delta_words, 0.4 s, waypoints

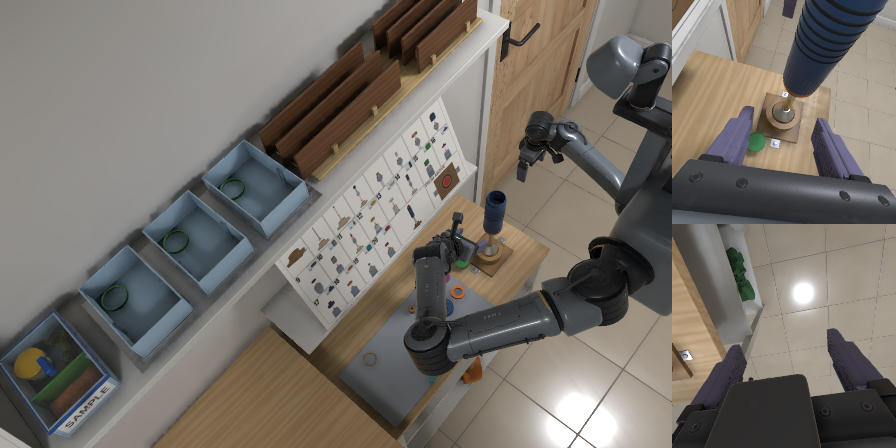R 386 1571 1103, 0 100 0, 68 0 73, 94. L 154 1469 799, 48 68 55, 78 -5 -62, 66. Base. Camera 1694, -14 85 51, 99 16 0

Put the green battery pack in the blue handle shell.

R right 0 L left 33 down 118 away 11 tipnear 24 ccw 9 tipleft 13 B500500500
